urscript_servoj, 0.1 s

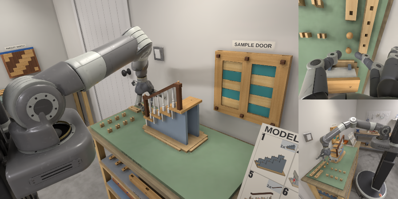R joints -15 76 51 66 138 -68 -103, 606 461 99, 7 5 -100, 98 20 8, 39, tips 0 -32 176, 30 123 158, 0 30 178, -30 124 157. Torso joints 881. Base. Camera 93 -557 647, 43 81 -41, 86 -50 -11
servoj([-0.2547, 1.3230, 0.8914, 1.1584, 2.4033, -1.1935, -1.8033])
rq_move(189)
set_thumb([0.000, -0.032, 0.176])
set_index([0.030, 0.123, 0.158])
set_middle([0.000, 0.030, 0.178])
set_ring([-0.030, 0.124, 0.157])
set_torso([0.881])
set_base([0.000, 0.000, 0.0000])

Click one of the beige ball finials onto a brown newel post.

servoj([-0.2799, 1.3564, 0.8816, 1.0909, 2.4300, -1.2481, -1.8109])
rq_move(190)
set_index([0.030, 0.126, 0.156])
